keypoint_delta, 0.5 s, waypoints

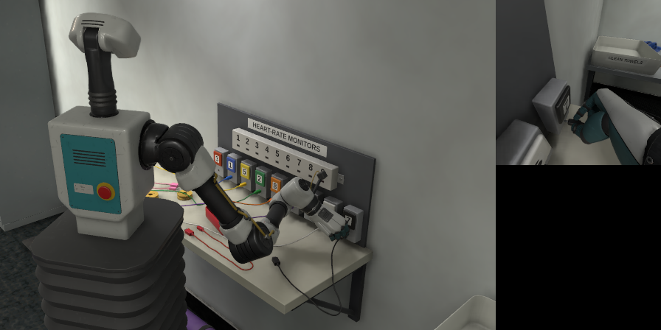R 315 911 1501, 40 84 36, 66 0 -75, 0, tips 13 36 124, 16 56 125, 6 45 63, -10 43 56, -22 42 51. Base. Camera 1829, 0 41 91, 100 -1 0

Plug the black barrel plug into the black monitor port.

R499500500500501500500501500t506530486i507469483m500500500r500500500l501499501
